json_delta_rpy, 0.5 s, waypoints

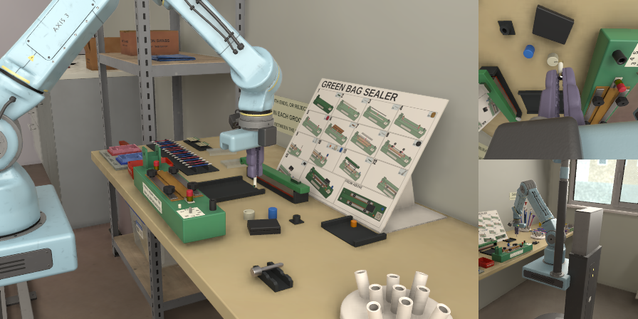R 532 -175 128, 1 0 -100, -98 -21 -1, 5. Base. Camera 79 -977 417, 44 85 -28, 89 -46 0

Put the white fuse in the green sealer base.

{"arm": {"position": {"x": -86.6, "y": 9.7, "z": -4.7}, "rotation": {"roll": 0.1, "pitch": 0.3, "yaw": 0.0}, "grip": 0.00}}
